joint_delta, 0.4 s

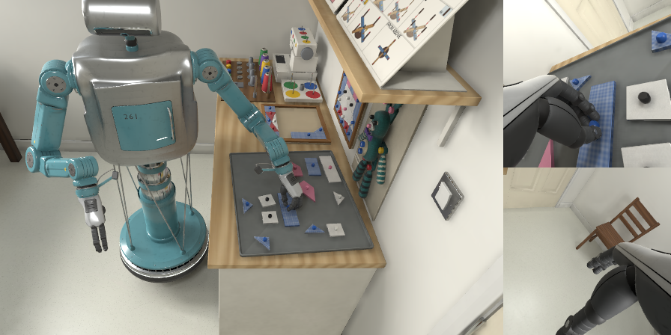R joints 12 26 -26 128 5 -88 36, 422 -185 46, 0 0 -100, 100 0 0, 96, tips 15 -12 123, 21 106 124, 4 106 125. L joints 3 36 9 109 19 -74 30, 449 452 28, 0 0 -100, -89 -45 0, 7, tips 15 -34 124, 24 -55 126, 6 -56 125. Torso joints 312. Base. Camera 1211 4 986, -69 26 -67, 30 95 6

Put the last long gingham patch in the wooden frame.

L501513517532515461505493t501496498i499502499m500501499 B500500500
